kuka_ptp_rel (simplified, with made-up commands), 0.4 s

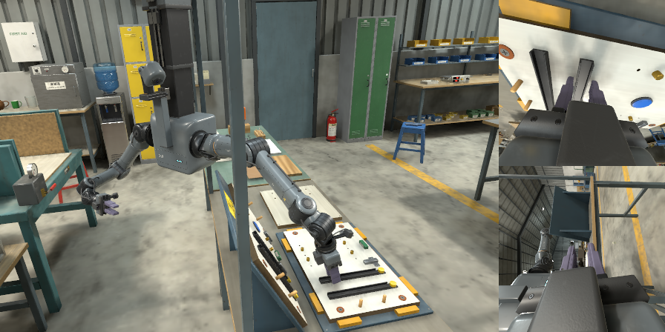R joints 6 44 -19 111 -56 34 109, 379 -85 88, 0 100 0, 20 0 -98, 24. L joints -49 116 -41 50 -17 50 53, 188 902 47, -19 16 -97, -67 -74 1, 32. Torso joints 334. Base. Camera 1062 1237 821, -73 -57 -37, -60 80 -4

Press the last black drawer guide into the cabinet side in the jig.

R: PTP_REL {A1 0.02, A2 0.06, A3 0.04, A4 -0.03, A5 -0.03, A6 0.06, A7 0.00}
L: PTP_REL {A1 24.93, A2 -2.56, A3 -15.62, A4 6.59, A5 3.08, A6 -9.56, A7 -4.31}
L: GRIP(0.3)
